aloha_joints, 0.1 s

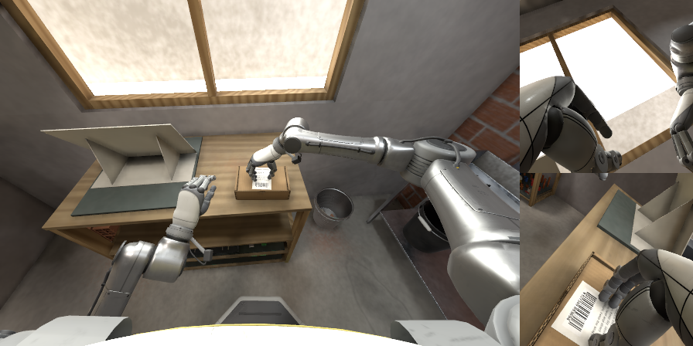R joints 66 42 -70 105 88 -52 -21, 588 -4 861, 0 0 -100, -1 100 0, 42, tips 14 22 134, 25 79 135, 6 80 135, -11 81 132. L joints -19 25 -10 144 164 14 -143, 467 152 967, 91 -24 -34, -33 9 -94, 9, tips 16 -33 134, 16 -69 136, 7 -47 80, -11 -43 71. Torso joints 693. Base. Head 1 48. Camera 133 2 1390, 67 1 -74, 1 -100 0
[-0.338, 0.434, -0.168, 2.515, 2.854, 0.236, -2.501, 0.09, 0.016, -0.033, 0.134, 0.016, -0.069, 0.136, 0.007, -0.047, 0.080, -0.011, -0.043, 0.071, 1.156, 0.735, -1.225, 1.834, 1.536, -0.909, -0.363, 0.40, 0.014, 0.022, 0.134, 0.025, 0.079, 0.135, 0.006, 0.080, 0.135, -0.011, 0.081, 0.132, 0.693, 0.000, 0.000, 0.000, 0.009, 0.834]

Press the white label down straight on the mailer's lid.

[-0.339, 0.428, -0.170, 2.511, 2.849, 0.232, -2.501, 0.09, 0.015, -0.033, 0.134, 0.017, -0.068, 0.135, 0.006, -0.047, 0.080, -0.011, -0.044, 0.070, 1.149, 0.730, -1.229, 1.825, 1.531, -0.904, -0.371, 0.40, 0.014, 0.022, 0.134, 0.025, 0.079, 0.135, 0.007, 0.080, 0.135, -0.011, 0.081, 0.132, 0.693, 0.000, 0.000, 0.000, 0.009, 0.833]
